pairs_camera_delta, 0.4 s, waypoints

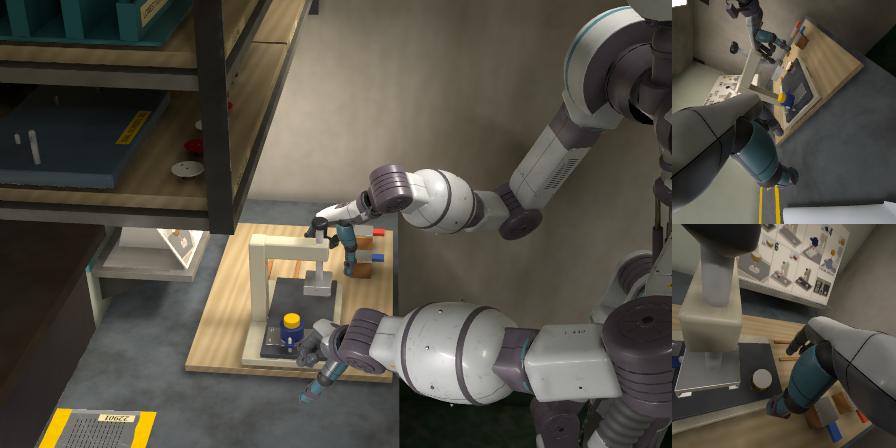R -16 81 1810, -13 87 48, -79 -38 48, 62, tips 21 3 153, 21 116 155, 8 54 93. L -56 281 1444, -52 71 47, 11 60 -79, 43, tips 21 -15 153, 21 -102 155, 8 -55 93. Base. Camera 1137, 2 -86 -52

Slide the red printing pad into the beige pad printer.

R: position x=+37 y=-31 z=+52 rotation rx=-5.6 ry=+6.0 rz=+14.9 grip=-24 thumb thumb_x=+0 thumb_y=+17 thumb_z=+0 index index_x=+0 index_y=-18 index_z=+0 middle middle_x=+0 middle_y=+0 middle_z=+0 | L: position x=+0 y=-1 z=+0 rotation rx=-0.1 ry=+0.0 rz=+0.0 grip=+1 thumb thumb_x=+0 thumb_y=+0 thumb_z=+0 index index_x=+0 index_y=+0 index_z=+0 middle middle_x=+0 middle_y=+0 middle_z=+0 | base forward=+0 left=+0 turn_left=+0.0
